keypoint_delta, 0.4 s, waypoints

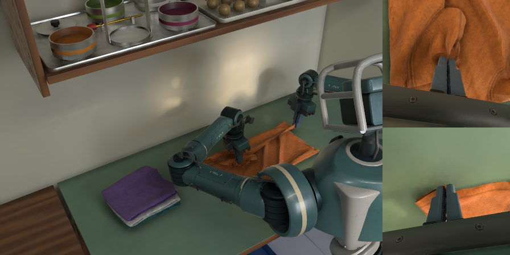R 390 1041 1410, -13 99 -6, 51 2 -86, 4. L 136 1038 1203, 15 98 9, 50 0 -87, 2. Base. Camera 1075, -2 59 80, 100 4 0

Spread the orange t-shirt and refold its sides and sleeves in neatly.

R501504500499501500503500493 L501505499497500505502500497
